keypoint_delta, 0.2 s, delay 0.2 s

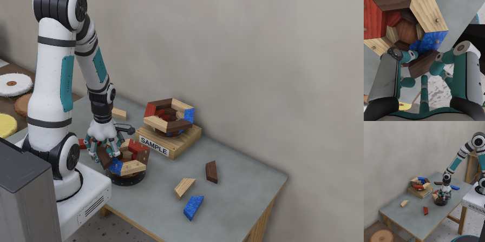R -197 930 1092, 0 100 1, -90 1 -44, 57, tips 0 -36 147, 26 -8 108, 21 30 147, -22 30 147, -25 -9 108. Base. Camera 1048, 5 58 82, 100 -8 0

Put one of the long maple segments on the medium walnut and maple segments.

R500469514494500498504500499t500500500i500500500m500500500r500500500l500500500 B500500500
